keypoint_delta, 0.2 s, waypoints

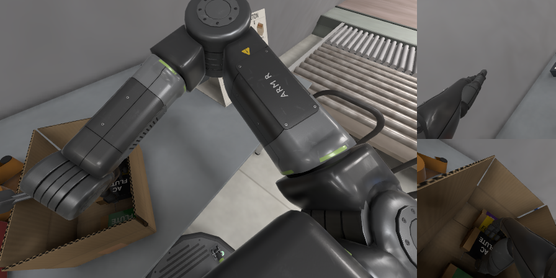R -208 431 156, 4 99 -10, -35 11 93, 59, tips 15 9 124, 21 83 125, 4 83 126, -13 84 121, -28 86 109. L -482 71 148, -18 87 46, 33 49 -81, 24, tips 56 -104 74, 23 -137 104, 4 -148 107, -16 -136 106, -36 -113 96. Base. Head -32 46. Camera 502, 7 80 59, 100 -8 0

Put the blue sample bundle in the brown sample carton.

R500459497501499501501499501t500501500i500500500m500500500r500500500l500499500 L500500500498498504501502497t500500500l500499499 B500500500 E501500
